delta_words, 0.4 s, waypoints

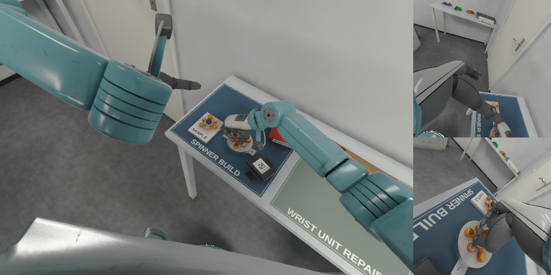R 92 602 394, 0 100 0, -81 0 59, 2, tips 18 33 106, 19 56 108, 6 45 63. L -75 290 324, 48 59 65, 87 -29 -39, 96, tips 15 12 123, 21 -106 124, 4 -106 125. Base. Camera 626, 0 83 55, 100 0 0

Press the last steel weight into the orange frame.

R right 1 up 6 tipaway 0 open 15t498488501i498514500m500500505 L right 0 B500500500
